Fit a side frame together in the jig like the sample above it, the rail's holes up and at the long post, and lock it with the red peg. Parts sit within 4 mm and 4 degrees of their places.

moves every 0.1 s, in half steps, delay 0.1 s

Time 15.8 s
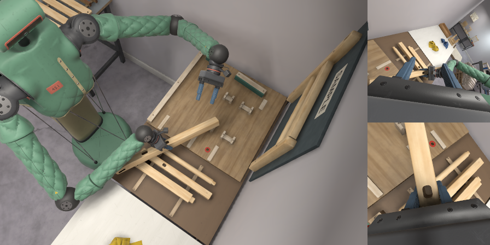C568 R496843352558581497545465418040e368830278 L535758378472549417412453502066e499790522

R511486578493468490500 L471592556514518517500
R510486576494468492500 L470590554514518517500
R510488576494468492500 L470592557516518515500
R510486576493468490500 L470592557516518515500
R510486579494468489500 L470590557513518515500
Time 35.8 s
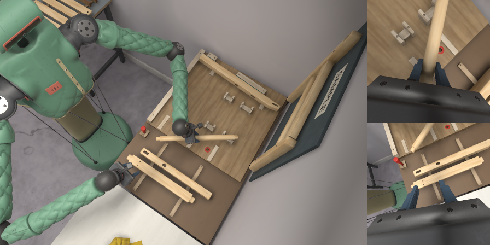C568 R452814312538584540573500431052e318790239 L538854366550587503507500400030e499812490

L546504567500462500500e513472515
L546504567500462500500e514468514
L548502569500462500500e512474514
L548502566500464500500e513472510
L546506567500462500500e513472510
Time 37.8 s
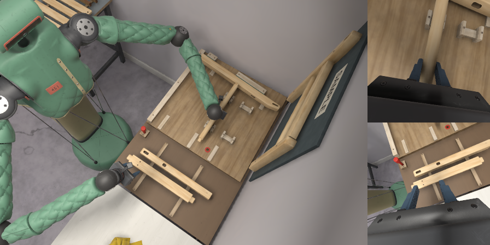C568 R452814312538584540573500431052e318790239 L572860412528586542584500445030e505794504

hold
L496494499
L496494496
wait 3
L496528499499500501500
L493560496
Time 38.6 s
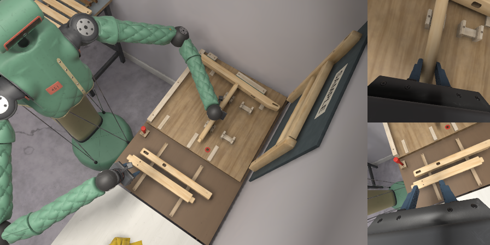C568 R452814312538584540573500431052e318790239 L572859411528586542584500445030e505794504

L494560497499500501500
L500534500
L503514508
L506500517
L510494521
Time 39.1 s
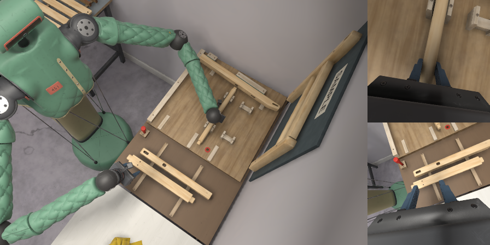C568 R452814312538584540573500431052e318790239 L572872412527587541584500445030e503799503

L510494521
L512496522
L512496522
L512496522
L510494521
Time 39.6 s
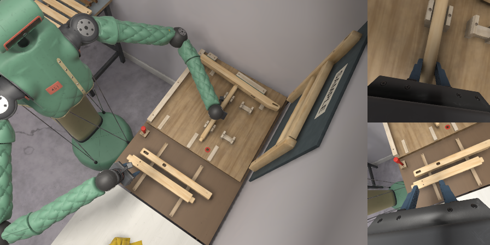C568 R452814312538584540573500431052e318790239 L575872417527587541584500445030e503797505

L506494511
hold
L499496501
hold
L499496501501500499521
hold
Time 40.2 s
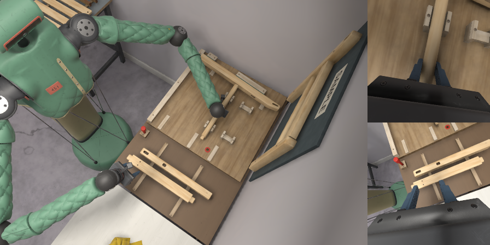C568 R452814312538584540573500431052e318790239 L577872420526587541584500445030e503797507

hold
hold
R494498494 L497492500
R477498466 L497464500
R458498440e443472489 L496430499
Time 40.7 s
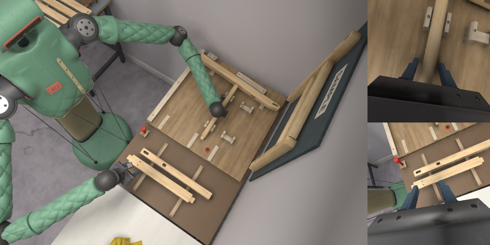C568 R452814312538584540573500431052e317790239 L577871420527587541584500445051e503796507

R454496436 L491404494500502500500
R461498445 L486398486500506500510
R471498458 L467426459500516500500
R480500472 L447462434500528500500
R490498485 L434488419500532500500e509508465
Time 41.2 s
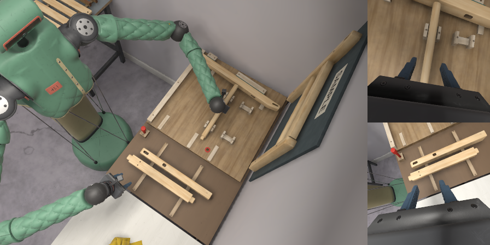C568 R441814297538584540573500431052e300782237 L572850414531587538578500438061e505790508

R496498493 L432496415501534499500e511510460
L429500412501536499500
L428500413500534500500
L428498416499534499500
L427498415499534499500
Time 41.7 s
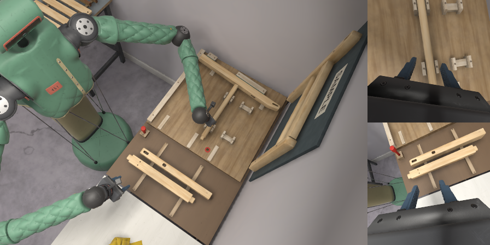C568 R441814295538584540573500431052e300782237 L556849394541587529558500418061e507792502

L428498416500534500500
L431500416500534500500
L430500415500534500500e508516440
L428500413500534500500e508514438
L428498413499536499500e506516436
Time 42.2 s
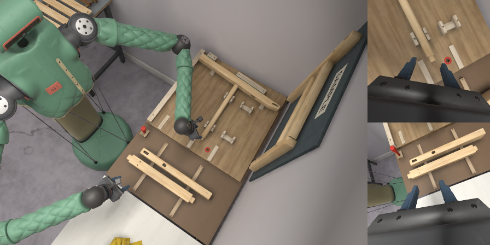C568 R441814295538584540573500431052e300782237 L536850371549586514529500404061e508797489

L430500418499534499500e503516436
L428498419500534500500
R499496501 L430498418500534500500
L425500413499534499500
L428498416499534499500
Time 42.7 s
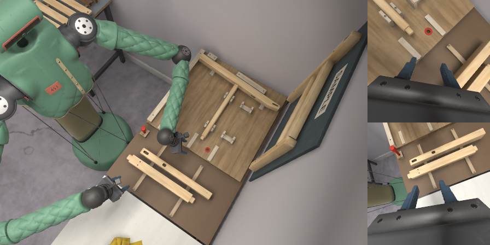C568 R441814295538584540573500431052e299782237 L516850347551586498496500400061e509801473

L428498416500534500500e499508426
L427500415500536500500e499506424
L427500418499534499500e495508425
L430498420499532499500e493506427
L438498432500528500500
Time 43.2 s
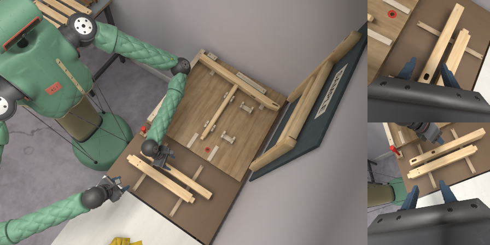C568 R441814295538584540573500431052e300782237 L494851322549585480462500407061e507803451

L450498446500524500500
L463498461500518500500
L473496471499514499500
L484496485
L493498496499504501500
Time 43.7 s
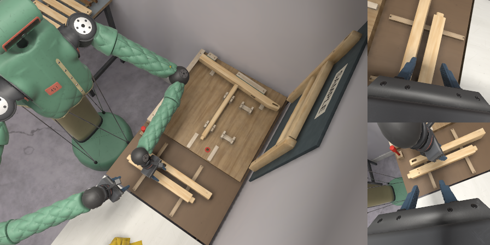C568 R441814295538584540573500431052e300782237 L483851309545585472446501416061e506804441

L497498500
L499496501500500500500
hold
hold
L500498503
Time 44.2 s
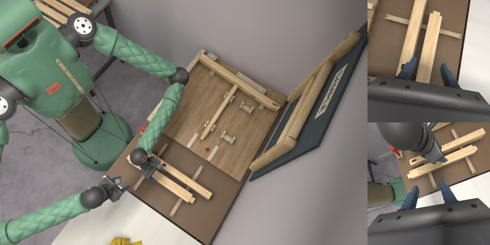C568 R441814295538584540573500431052e300782237 L482851308544585471445500416061e506804441

hold
R500496506 L501498504
R502496507 L502498507
R502498507
hold
hold
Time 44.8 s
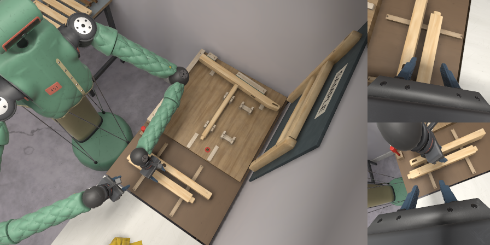C568 R441814296538584540573500431052e300782237 L483851309544585471445500416061e506804442

L497532503500500500503
L497566503
L499576504
L499566504497502500500e486522500
L499552504
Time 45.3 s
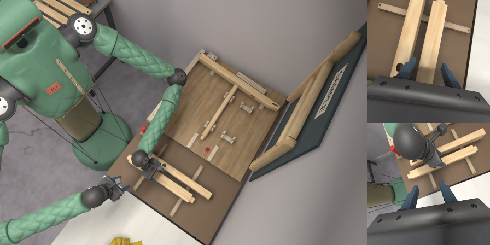C568 R441814295538584540573500431052e300782237 L482866309544585471445500416064e502810443

L499542504
L497538503500500500500
L499534501500500500460
L499520501500500500460
R500496503 L500506503500500500460
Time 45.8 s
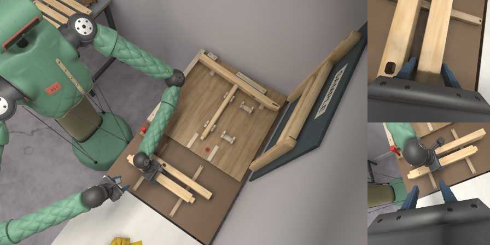C568 R441814296538584540573500431052e300782237 L482876309544585471445500417059e500813444

L500500503500500500460
L500500503500500500490
L500500503500500500490
L500500503500500500490
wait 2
L500482503
L500460503
L499430501
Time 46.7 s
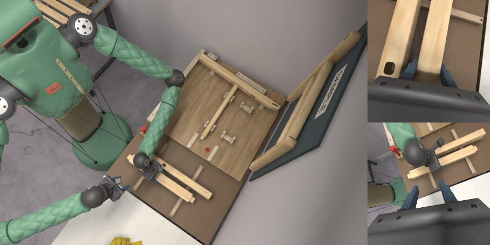C568 R441814295538584540573500431052e300782237 L482876309544585471445500417052e500813444

L497412503e520466488
L497402503e522462488
L503408506500502500500e521464493
L526428522500510500500e524462524
L553454540499520499500e529456559
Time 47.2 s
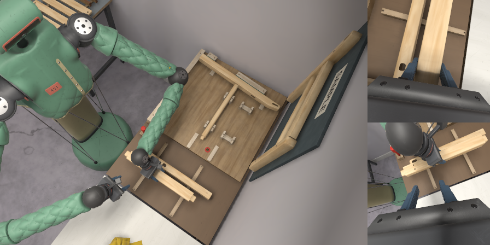C568 R441814296538584540573500431052e300782237 L482855309543585471444500417052e505805443

L571478556499528499500e529456584
L580496561500530500500e524460593
L581502563500530500500e517462592
L584502562499530499500e514458592
L581504563499530499500e510458585
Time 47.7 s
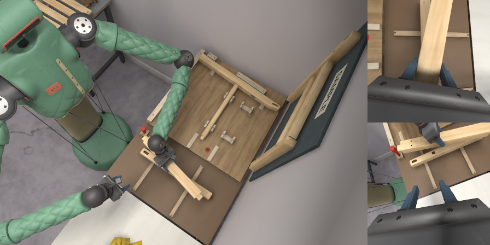C568 R441814296538584540573500431052e300782237 L501850322535585461425500434052e513794466

L581502563500532500500e505460578
L581500563500530500500e504458571
L581502563500530500500e504458559
L584504565500530500500e502458555
L583502564500530500500
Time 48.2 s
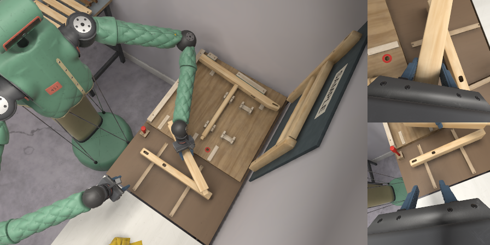C568 R441814296538584540573500431052e300782237 L525853339519585451407500463052e515779492

L581502563499530499500
L580502561499530499500
L581502563500530500500
L581502563500530500500
L581502563500532500500
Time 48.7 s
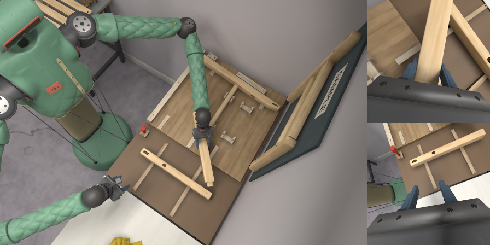C568 R441814296538584540573500431052e300782237 L546854354506585447401499489052e514773501

L581502563501530499500
L580502561500530497500
L577502561499530499500
L580502561500530500500e508512469
L580502561501532499500
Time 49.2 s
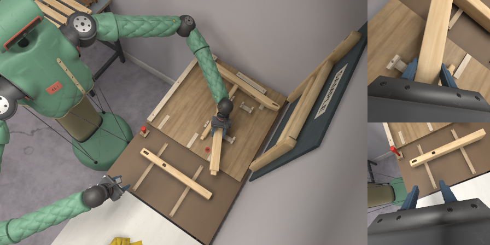C568 R441814296538584540573500431052e300782237 L569857370489585448402499519052e513774504

L581502560500532497500
L577500558500530497500
L569500553501526499500
L551500542501520499500
L537496531501514499500
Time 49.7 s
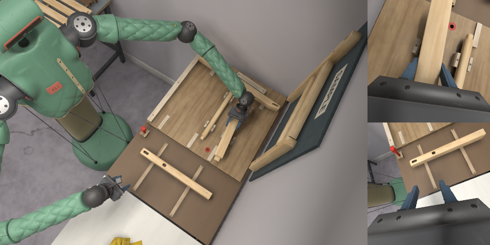C568 R441814296538584540573500431052e300782237 L592859386474585454412499548052e515776493

L527494524501510499500
L514494511500506500500
L506496506500504500500
hold
hold
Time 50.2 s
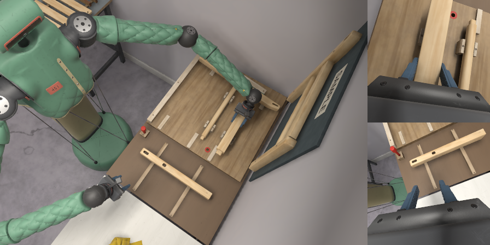C568 R441814296538584540573500431052e300782237 L598859390471585456416500555052e516777489

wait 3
L497492500
L494492497
L494490497
L496492499
hold
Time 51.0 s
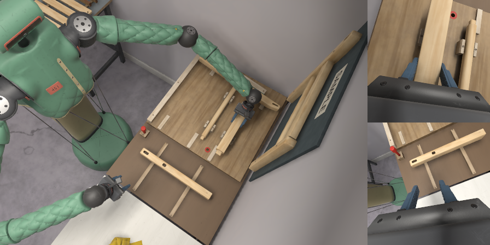C568 R441814296538584540573500431052e300782237 L597859390471585456416500555052e516777490

hold
L497500500
L496530499499502499500
L494558497
L494558497
L499536501
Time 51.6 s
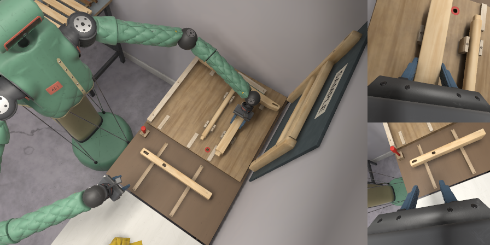C568 R441814296538584540573500431052e300782237 L597866390471585456417500556052e516780487

L504512510500500500500
L507498518
L510496524
L510496524
L512496522
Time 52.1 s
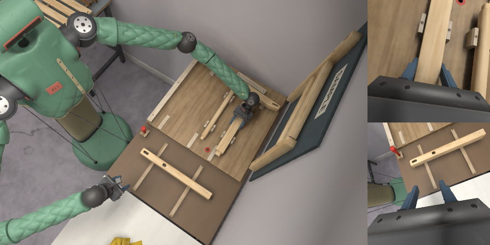C568 R441814296538584540573500431052e300782237 L599871393470585456417500556052e515783484

L513496524
L513496527
L510494524
L504494515
hold
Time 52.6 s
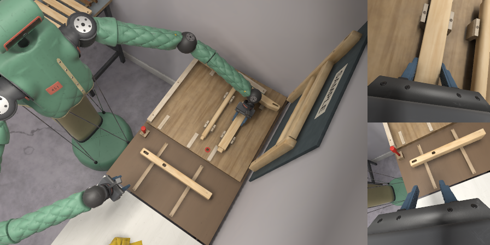C568 R441814296538584540573500431052e300782237 L603872398470584455417500555052e515783484

hold
L499496501501500499520
hold
hold
L497498500500500500500
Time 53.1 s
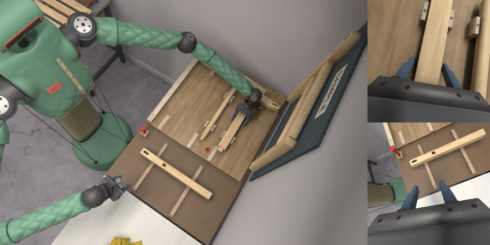C568 R441814296538584540573500431052e300782237 L603871399471585456417500555072e515783484

L496480499
L496448499
L496418499e510462507
L493402496500498500500e510460510
L477410483500492500485e503468523
